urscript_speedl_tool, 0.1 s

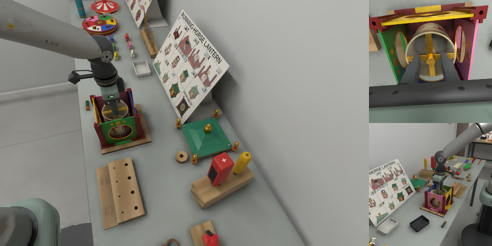R -199 558 488, 0 100 0, -35 0 94, 34. Base. Camera 684, 6 79 61, 100 -8 0

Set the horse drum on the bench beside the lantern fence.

speedl(in_tool([0.002, 0.003, 0.005, 0.00, 0.00, 0.00]), a=5)
rq_move(175)
set_base([0.000, 0.000, 0.00])
